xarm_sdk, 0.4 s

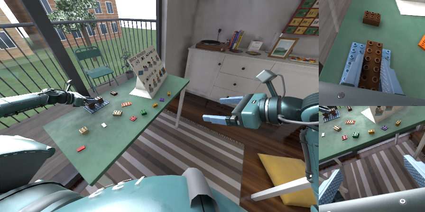R 425 -93 227, 45 69 -56, 85 -52 5, 110. L 513 584 52, 75 -25 -61, -32 -95 0, 30. Base. Camera 110 23 483, 72 21 -67, 28 -96 0
right.set_servo_cartesian([425.4, -93.3, 226.9, 175.1, -55.7, 62.8])
right.set_gripper_position(850)
left.set_servo_cartesian([512.6, 584.3, 51.6, 179.8, -52.1, -18.4])
left.set_gripper_position(233)
base.move(0.0, 0.0, 0.0)

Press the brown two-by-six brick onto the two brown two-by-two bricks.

right.set_servo_cartesian([425.4, -93.4, 226.9, 175.1, -55.7, 62.8])
left.set_servo_cartesian([513.5, 583.7, 46.4, 179.4, -51.7, -18.0])
left.set_gripper_position(0)
base.move(0.1, -0.2, 0.0)
